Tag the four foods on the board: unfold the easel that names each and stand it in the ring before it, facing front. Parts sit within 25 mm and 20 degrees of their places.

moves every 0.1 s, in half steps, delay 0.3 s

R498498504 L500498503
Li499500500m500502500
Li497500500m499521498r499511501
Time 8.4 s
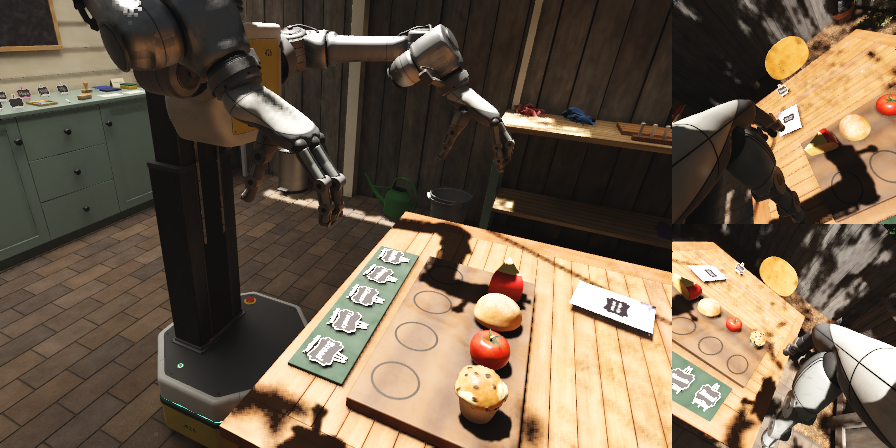C526 R488551375500600500591500459104t509490633i525612635m507613635r489613631e395455411 L573561461500600500409500540104t509510633i525388635m507387635r489387631e561513562

L497498503i494500500m498547484r499545493
Li493500500m500558458r500563468
Lm501540454r501552444
Lm502516468r502523451
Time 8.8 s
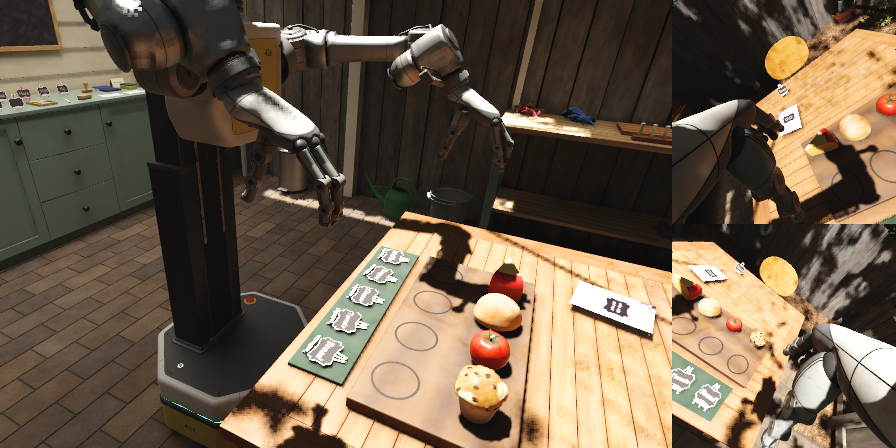C526 R488552375500600500591500459104t509490633i525612635m507613635r489613631e395455411 L573561461500600500408500540099t509510633i523387635m506402634r488395632e561513562

hold
Lm500501493r500500492
Lm500500495
Rt501505501i500504499m500501500
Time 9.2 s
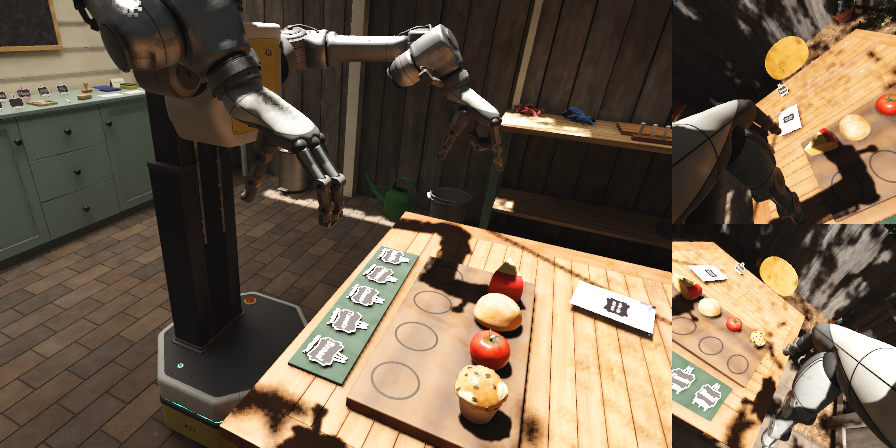C526 R488551375500600500591500459104t509490633i525612635m507613635r489613631e395455411 L573561461500600500409500540074t509510633i517389635m506452587r489457580e561513562

Rt504527505i501516493m500510499r500504499
Rt511565500i503531482m499525495r498513496
Rt517592479i504536474m499537487r495532484
Rt517584465i503525479m498538478r494532482
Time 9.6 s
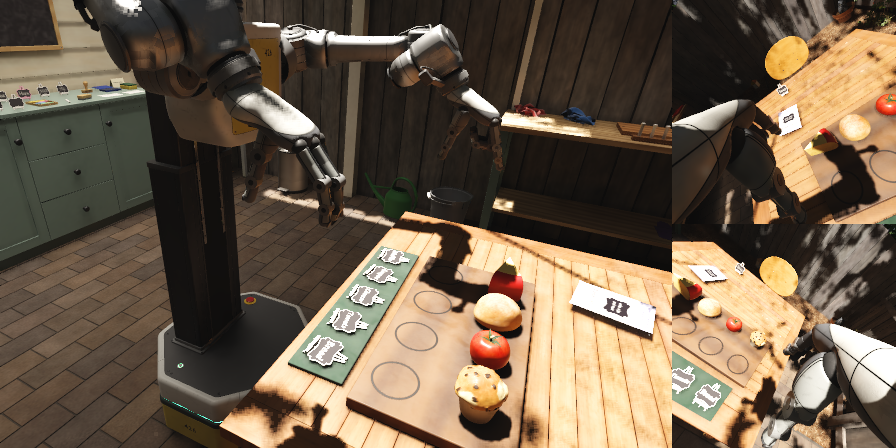C526 R488551375500600500591500459104t509494634i525614634m507614635r489613631e395455411 L573561461500600500409500540073t509510633i517389635m507453580r489457572e561513562

Rt511550469i501511489m499521486r495527479
Rt505519484i500504495m499510491r497510491
Rt502506493i500502497m500502498
Rt500500499i501494505m500476515r500486511
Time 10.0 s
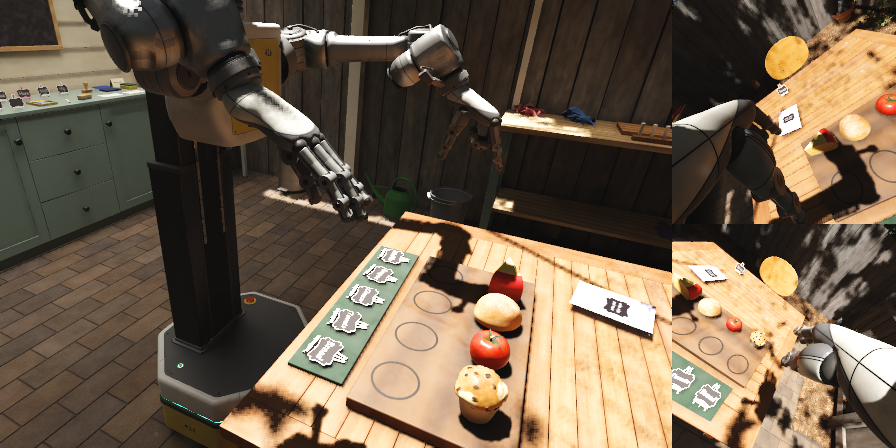C526 R488551375500600500591500459047t527591614i529651610m505657618r483647615e395455411 L573561461500600500409500540073t509510633i517389635m507453580r489457572e561513562

Rt499493500i503481514m500415517r504437523
Rt498486500i503480515m501387475r507396493
Rt498488499i502483510m501417438r507408447
Rt498490499i501492504m501469442r504455435
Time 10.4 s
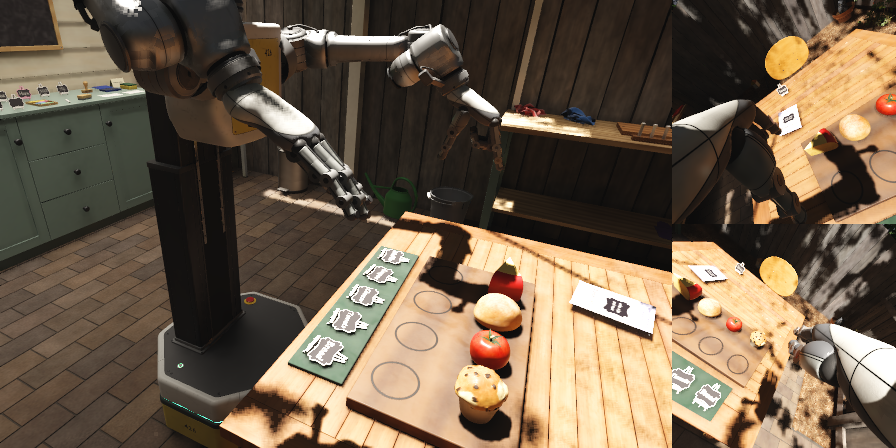C526 R488551375500600500591500459027t530602603i529645615m505645626r482644616e395455411 L573561461500600500409500540073t509510633i517389635m507453580r489457572e561513562

Rt499494500r501493461
Rt500497499i500499500
Rt500498500i500500499r500500497
Rt500500499i500500499m500500497 B501502496
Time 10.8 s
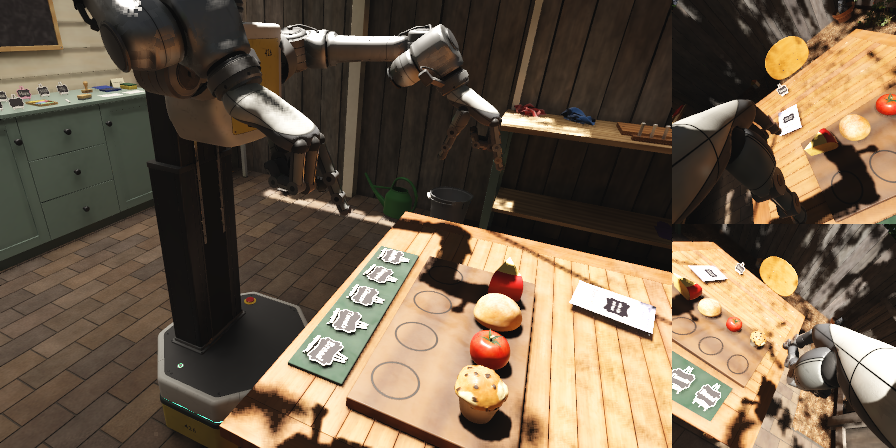C526 R488551375500600500591500459000t528588602i531620632m506543574r489540570e395455411 L573561461500600500409500540073t509510633i517389635m507453580r489457572e561513562

Rt500499500 B505507486
B510513472
B516519457
B520525445
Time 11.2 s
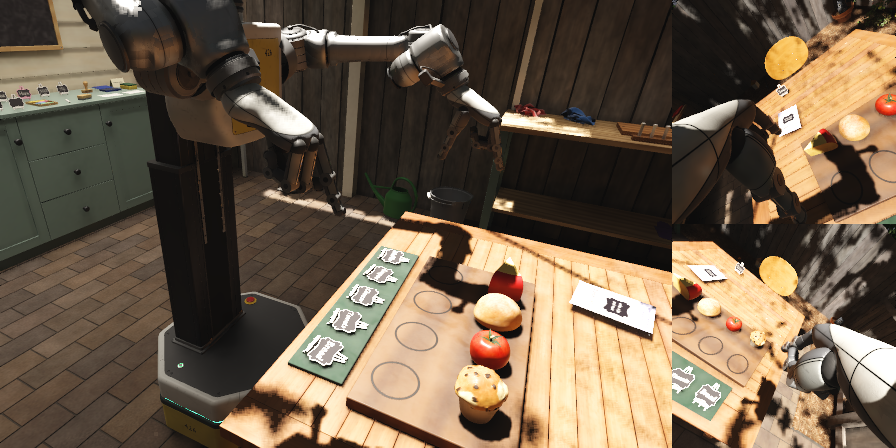C526 R487552374500600500591500459000t527585602i530615634m506543571r489540564e395455411 L573561460500600500409500541073t509510633i517389635m507453580r489457572e561513561

Rt500501500 B525530435
B527533428
B529534423
R498498501 B530535421
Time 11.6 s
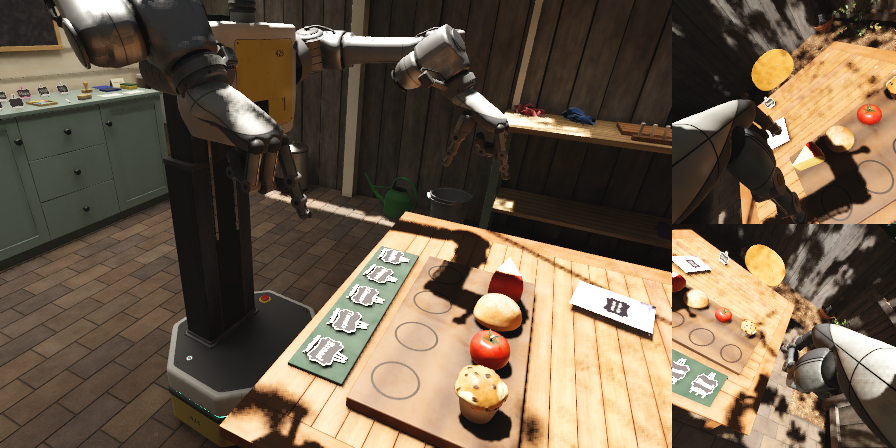C526 R475552372500600500585500447000t527585602i530614634m505543570r489540564e390455419 L572561446500600500415500552073t509510633i517389635m507453580r489457572e571513550

B530534422
B527532427
B524529435
B520525445
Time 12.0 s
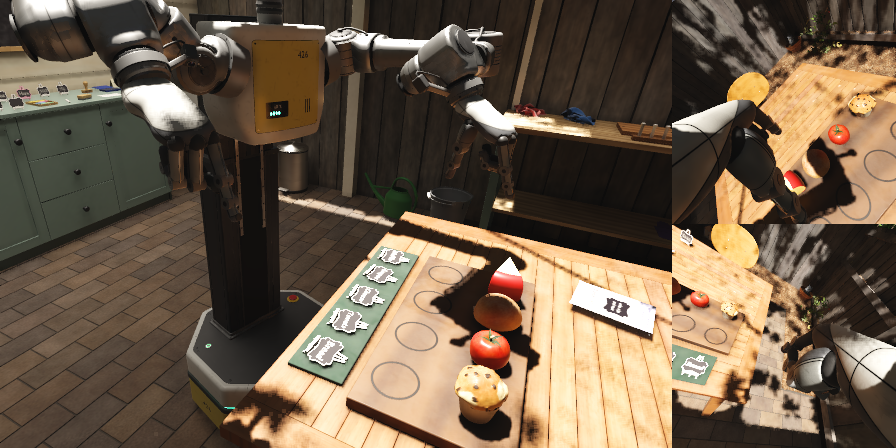C526 R455551372500600500572500430000t527585603i530614634m505543570r489540564e382455436 L565561424500600500428500570073t509510633i517389635m507453580r489457572e587513525

B515520457
B510513472
B505506486
hold
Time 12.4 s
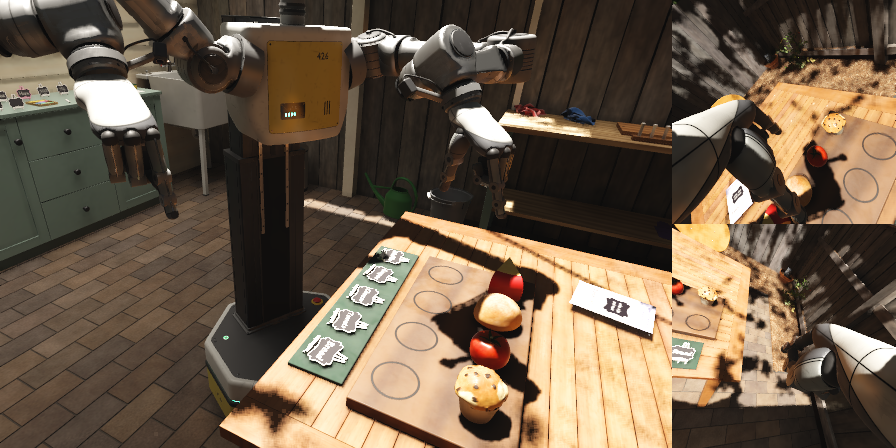C526 R441551375500600500559500420000t527585603i530614634m505543570r489540564e378455452 L558561408500600500440500580073t509510633i517389635m507453580r489457572e596513501

L500498503
hold
hold
hold
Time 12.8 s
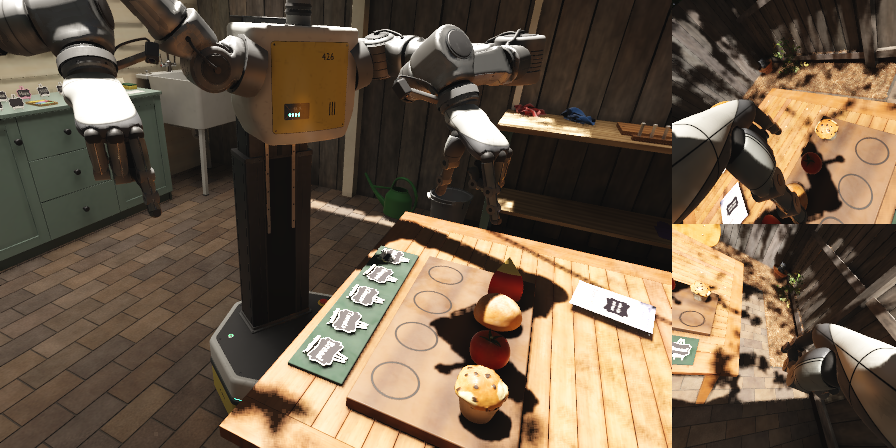C526 R435552376500600500555500417000t527585603i530614634m505543570r489540564e377455456 L554561403500600500445500583073t509510633i517389635m507453580r489457572e598512494

hold
hold
hold
R501498507496496498500 L491512505500506503500t501495501i500503501
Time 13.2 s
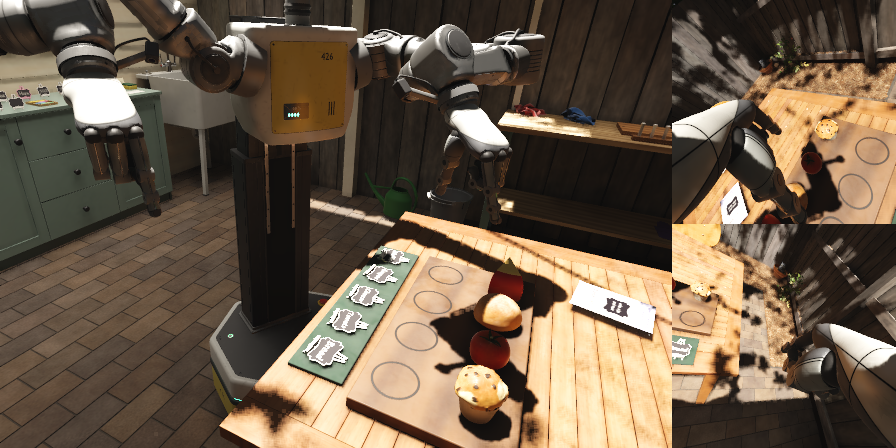C526 R436551376500600500555500417000t527585603i530614634m505543570r489540564e378455456 L554561403500600500445500583073t509510633i517389635m507453580r489457572e598513494

R503502510493490498500 L481528508498512507500t501492501i499506501
R507506515488482495500 L462550513499520511500t502490500i500509500
R510508515482476491500 L446562516499526514500t502490500i500510500
R513510518478470489500 L433576519497528515500t502490500i500509500
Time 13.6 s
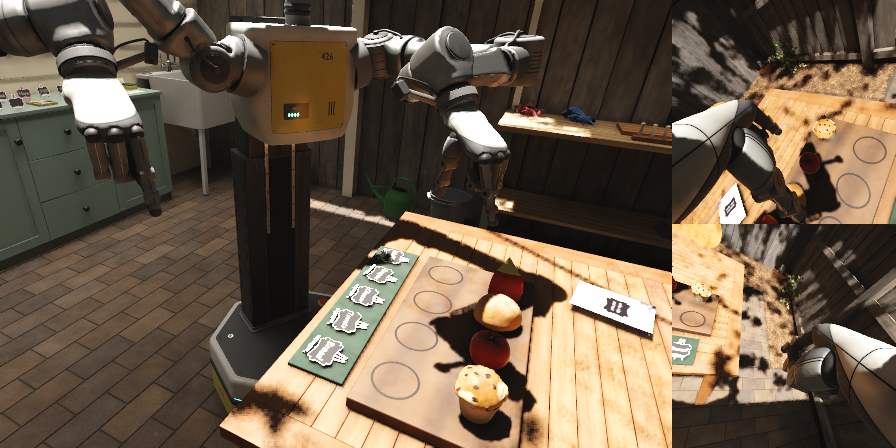C526 R436552376501600499557498418000t527585603i530614634m505543570r489540564e377456456 L553562403499600500447499585069t509507634i517391635m507453580r489457572e598513494

R513510518478468489500 L432578518496528517500t502490500i500510500e500562503
R514510517480470491500 L436574517497526515500t501496500i500503500e498558504
R514508514482474491500 L443568516499524514500t501496500i500503500
R516506513482476491500 L447560515497522513500t500498500
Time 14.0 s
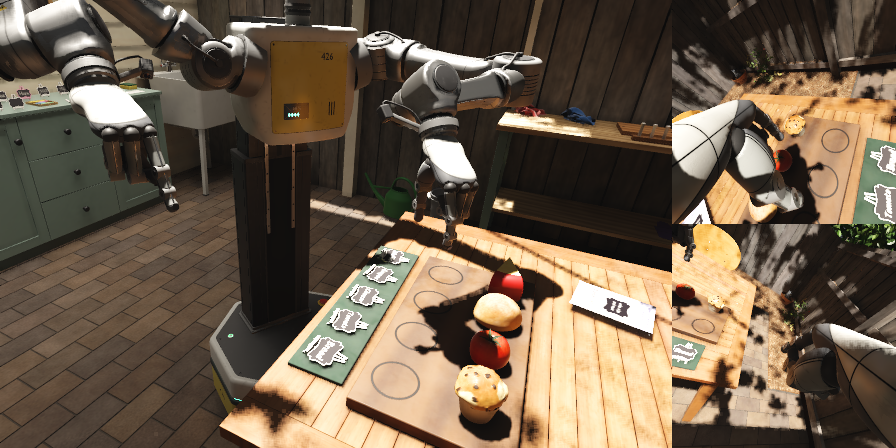C526 R438553378507599489568487428000t527585603i530614634m505543570r489540564e365465458 L543574405491600500461496592052t511496634i517403636m507453580r489457572e599524495

R515506511484478493500e468558496 L452558514497520513500t501487499i501513499m500500498r500500498
R513506510486480493500e476548496 L456552513499520511500t500499500i500501500m500501500r500500499
R512506508486480493500e480544498 L458550512499518511500i500499500m500500501
R513506510485478494500e480550498 L456552513499518511500m500500501r500500501
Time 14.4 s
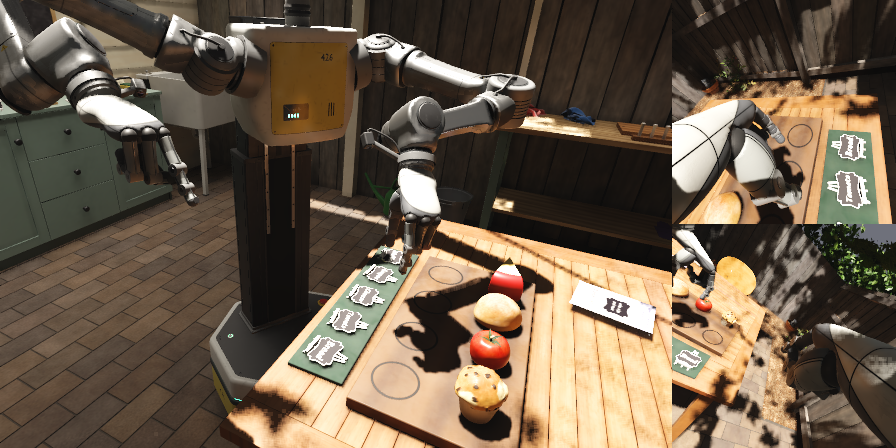C526 R441556380518596476580472447000t527585603i530614634m505543570r489540564e353481458 L529590409481598501479495598042t512489634i517409636m507453580r489457572e599535496

R513506510482478494500e483550498 L456552513496518511500
R515504508484478493500 L452558514497520513500
R519506510482474491500 L445568515499524514500
R523506512478470489500 L443574513497528515500
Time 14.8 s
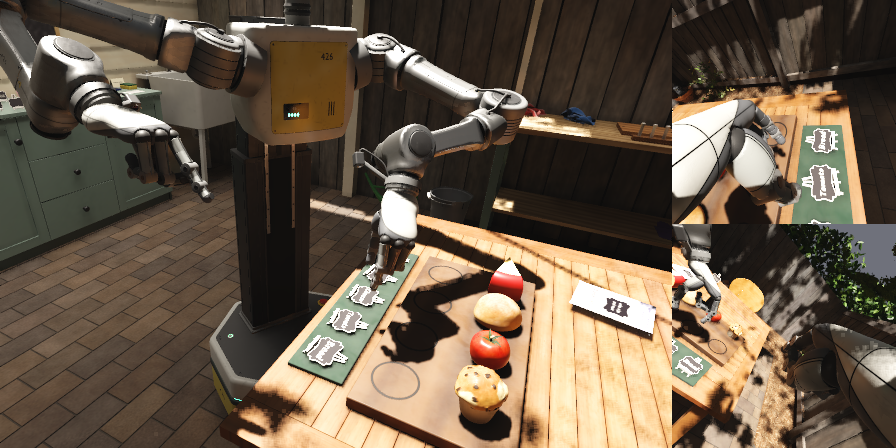C526 R444557381526592470585464463000t527585603i530614634m505543570r489540564e348491459 L520601411474596504493494600040t512488634i517411636m507453580r489457571e596544496

R525506511477468491500e500534487 L452572511496530517500
R523504509480472491500e507510481 L471560509497526515500e486522499
R519502507485480494500e509496480 L488542505497522513500
R512498505489488496500e508492485 L500522503498514510500
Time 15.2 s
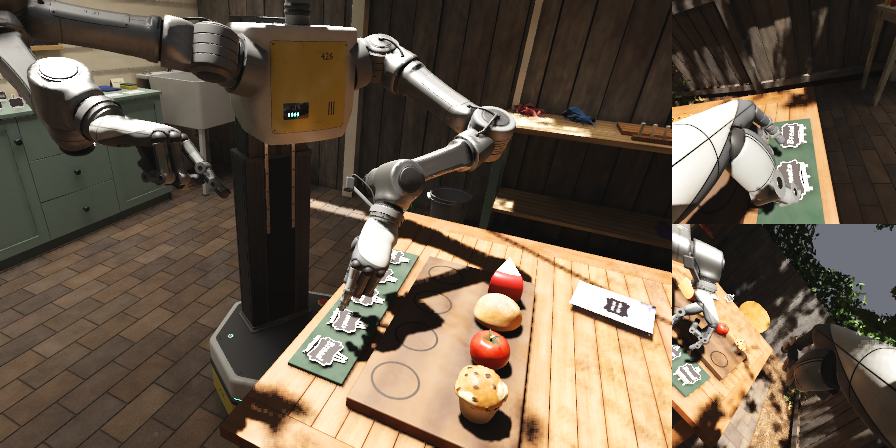C526 R448558382536586465588455481000t527585603i530614634m505543570r489540564e346501458 L509613413467594508509495599041t512488634i517411636m507453580r489457571e592555497

L503508503499508506500
R501498504499498498500
hold
hold
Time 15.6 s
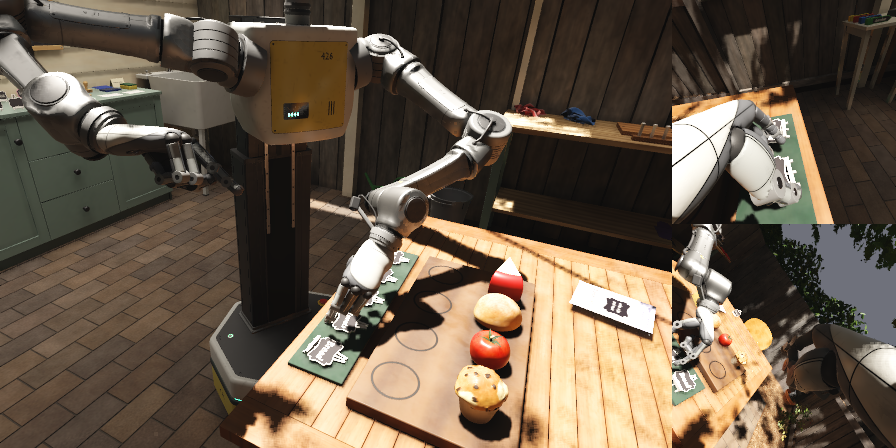C526 R453559383546580462587450501000t527585603i530614634m505543570r489540564e347502456 L505623414460591512525499597041t512488634i517411636m507453580r489457571e590557497

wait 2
R499494506
L501496504
R499494506
hold
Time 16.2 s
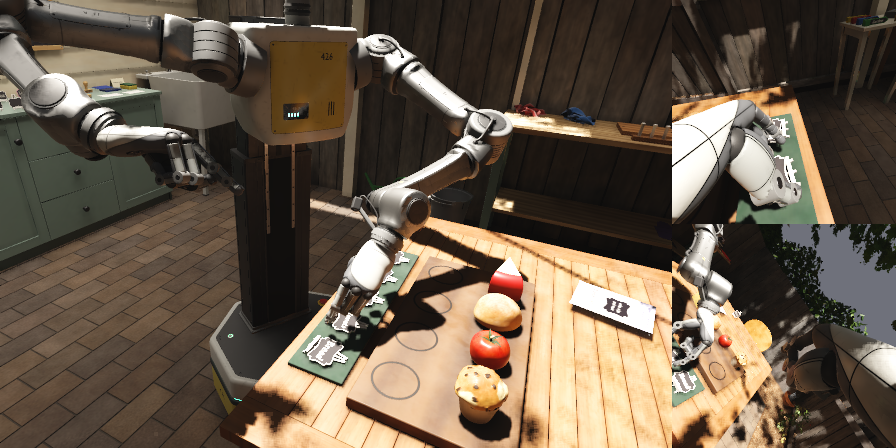C526 R453559383547580462586450501000t527585603i530614634m505543570r489540564e347502456 L505623414459590513526498597041t512488634i517411636m507453580r489457571e591557497

hold
L500502503t500499500
L497518503499498498500t501496500i500503500
L494534502499496498500t501495500i500504500
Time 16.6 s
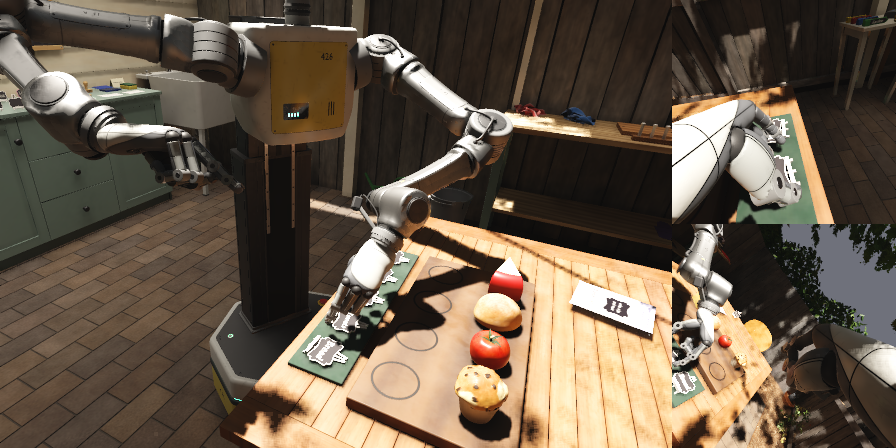C526 R453559384547580462586450501000t527585603i530614634m505543570r489540564e347502456 L505623414459591513526498597041t512488634i517411636m507453580r489457571e591556497

L497530503t500497500i499504500
L500516503t500498500i499505500
Li500505500
L500502503t500498500i500506500
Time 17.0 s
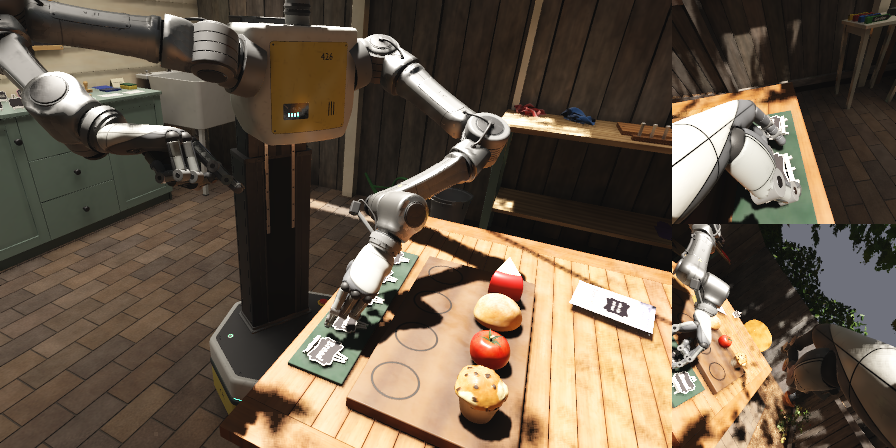C526 R453559384547580462586450501000t527585603i530614634m505543570r489540564e347502456 L505625414460591512525498597038t513486634i517412636m507453580r489457571e590560497

L500500503t500497500i500506500
R500498503 Li500506500
Lt501496500i500507499
Lt501496500i500507499
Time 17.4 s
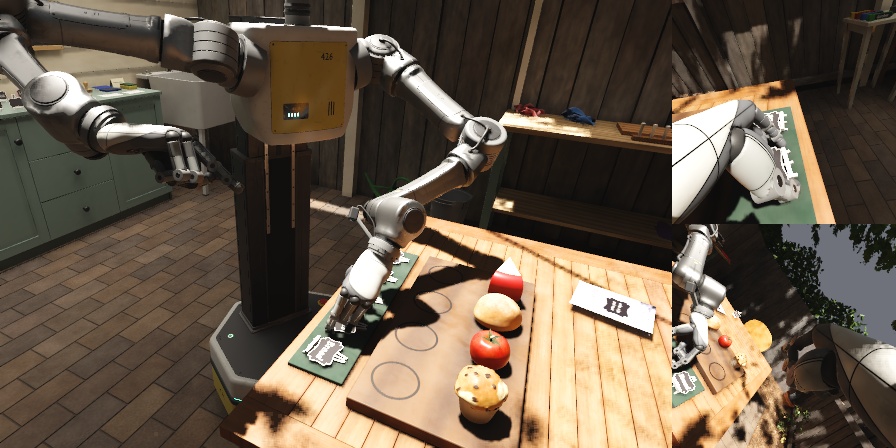C526 R453558384547580462586450501000t527585603i530614634m505543570r489540564e347502456 L505628414460591511524499597032t513484634i516418636m507453580r489457571e589562498

Lt500497500i500504499
Lt500493499i501507499m500500498r500500498
Lt500490499i501510498m500500496r500500497
Lt500491499r500500497
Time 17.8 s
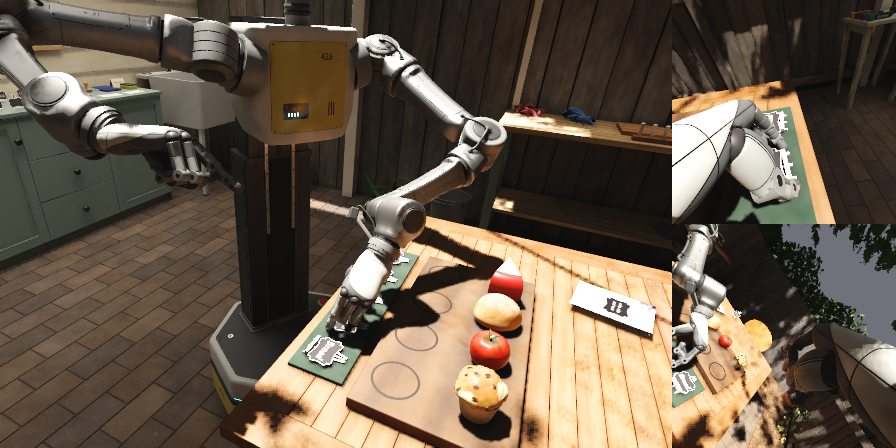C526 R453559384547580462586450501000t527585603i530614634m505543570r489540564e347502456 L505628414460591511524499597029t513483634i516423636m507453580r489457571e589562498

L500500503t501490499m500500497r500500497
Lt501490499m500500497r500500497
R501498504 L500498503t500490499m500500497r500500497
R508508504497498500500 L502488496497502497500t500490499m500500497r500499497
R517522504494494499500 L503474487495504491500t500490499m500500497r500499497
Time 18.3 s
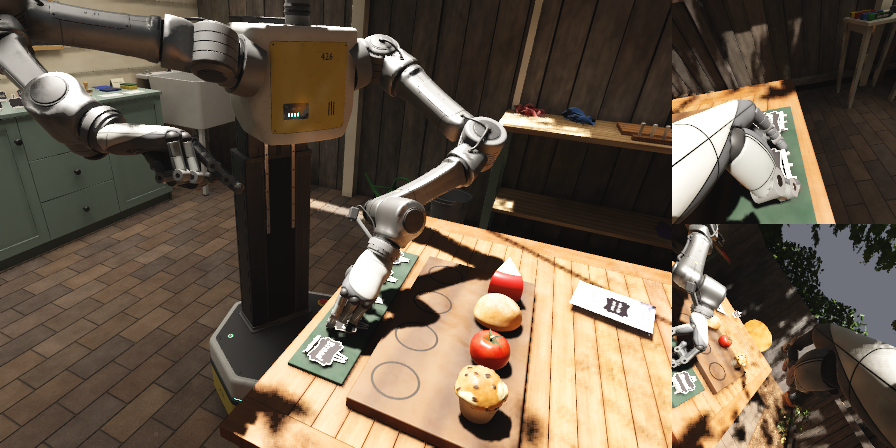C526 R453559384547580462586450501000t527585603i530614634m505543570r489540564e347502456 L505628414460591512524498597028t513482634i516424635m507453576r489457568e589561498

R532544507492488496500 L505450472493506485500
R543564508489484496500 L508430460492508481500t500490499m500500497r500499497
R553578508486482496500 L512420451492508478500t500490499
R558582507485482494500e587482392 L512422451491508476500t500490499m500499498r500499498e482410450
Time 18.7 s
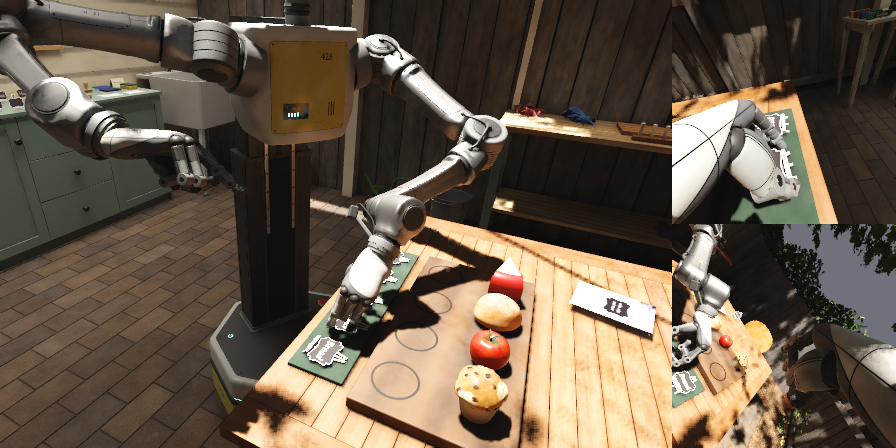C526 R454561384548579462586449503000t527585603i530614634m505543570r489540564e348501454 L505626413463592511526499597028t513482634i516424635m507453572r489456564e589559496

R560584507484480493500e582518398 L512440451491508476500t500490499m500499498r500498499e474426456
R560586510485480494500e574548410 L510462455491508476500t500490499m500499499
R560582510485480494500e564566424 L507482465493508480500t500490499
R560582510485480494500e563574432 L505492478496506485500t500491499
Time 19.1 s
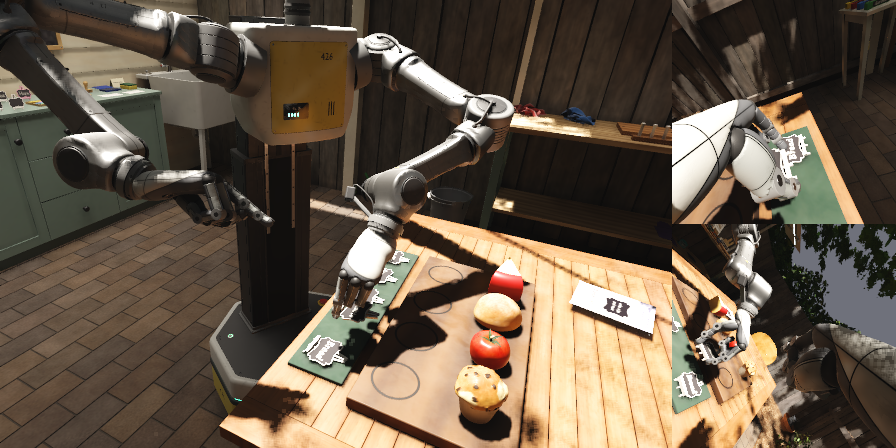C526 R465575385556573462583447519000t527585603i530614634m505543570r489540564e362493436 L508612403477597507531500595028t513482634i516424635m507453569r489455561e587544488

R561582511484480493500 L502496490496504493500t500490499
R564580512484480493500 L502498499497500497500t500490499
R563574507488482495500 Lt500490499
R558566504489486496500 Lt500490499
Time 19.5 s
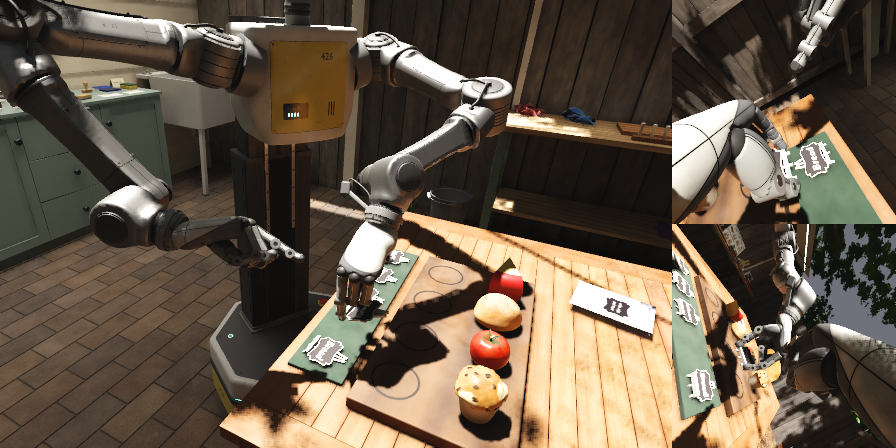C526 R478593386565567463576446536000t527585603i530614634m505543570r489540564e376505420 L510608395491600504536500593029t513482634i516424635m507452568r489453560e581536482

R547548500492490496500 Lt500490499
R536530499e546532480 Lt500490499
R522514498 Lt500490499
R513506500 Lt500490499
